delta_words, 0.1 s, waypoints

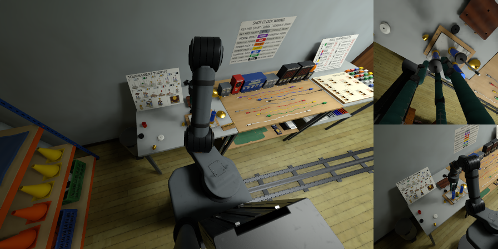R 59 633 556, -1 100 1, 1 -1 100, 40. Base. Head -17 56. Camera 1614, 0 83 56, 100 0 0

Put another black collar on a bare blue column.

R right 8 down 4 near 7 tipnear 1 close 3 B500500500 E498500
